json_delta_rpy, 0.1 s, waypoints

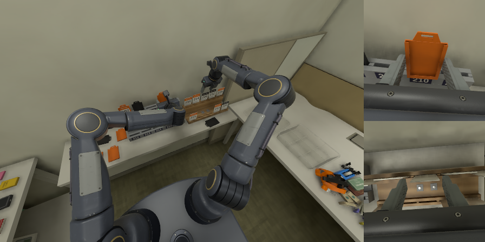R 598 -443 182, 34 1 -94, 2 -100 0, 57. L 588 -142 203, 94 4 -33, 4 -100 2, 60. Base. Camera 43 -32 684, 58 -24 -78, -39 -92 0

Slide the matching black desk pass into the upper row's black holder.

{"right": {"position": {"x": 0.3, "y": 0.0, "z": -0.2}, "rotation": {"roll": -0.3, "pitch": -0.6, "yaw": -0.1}}, "left": {"position": {"x": 13.4, "y": 1.5, "z": 0.2}, "rotation": {"roll": 1.3, "pitch": -1.2, "yaw": -1.7}, "grip": 0.49}, "base": {"forward": 0.1, "left": -0.1, "turn_left": 0.0}}
